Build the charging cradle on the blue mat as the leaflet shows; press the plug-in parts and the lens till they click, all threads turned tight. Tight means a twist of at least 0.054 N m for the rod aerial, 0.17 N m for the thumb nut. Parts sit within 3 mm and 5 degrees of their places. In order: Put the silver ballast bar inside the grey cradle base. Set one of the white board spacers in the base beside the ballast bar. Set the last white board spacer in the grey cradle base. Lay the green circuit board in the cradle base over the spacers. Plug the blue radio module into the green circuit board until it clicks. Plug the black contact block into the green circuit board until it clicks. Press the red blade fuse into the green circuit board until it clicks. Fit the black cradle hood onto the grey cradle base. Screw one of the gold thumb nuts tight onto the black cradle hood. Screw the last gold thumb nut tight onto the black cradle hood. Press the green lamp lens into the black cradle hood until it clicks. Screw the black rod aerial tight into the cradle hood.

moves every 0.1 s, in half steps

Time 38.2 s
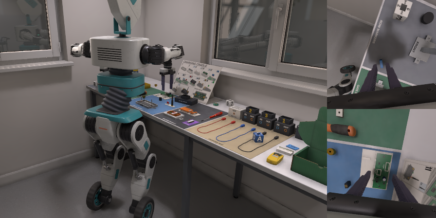C519 R510647779500600500577500564072e524563707 L380649817500600500536500593028e340569754

hold
hold
R500526500
R500550500
R500550500
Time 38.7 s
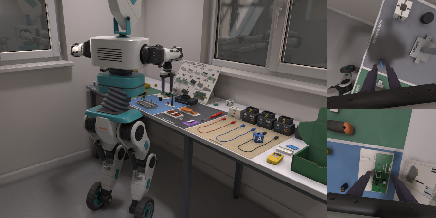C519 R510655779500600500577500564072e522567707 L380649817500600500536500593028e340569754

R499536503
R498518501
hold
hold
R500500500500500500478
hold
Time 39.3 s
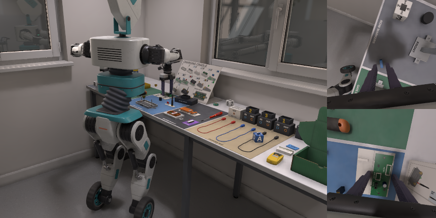C519 R510658779500600500577500564072e521570707 L380649817500600500536500593028e340569754

hold
hold
hold
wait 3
R500470500
R499438498
